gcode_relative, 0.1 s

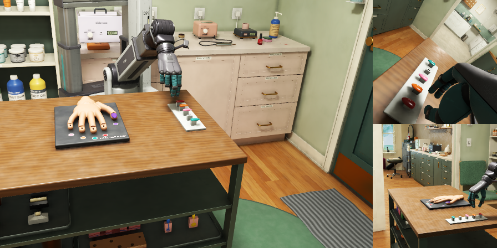R 608 -115 72, 4 -1 -100, 93 -36 4, 22, tips 15 29 122, 24 66 123, 6 66 123, -8 31 78, -18 32 70. Camera 1547 -851 524, -68 59 -44, 63 78 6

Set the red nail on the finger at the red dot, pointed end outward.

G91 G1 X-0.4 Y7.6 Z-5.0 A0.2 B0.5 C-0.1 S22.5
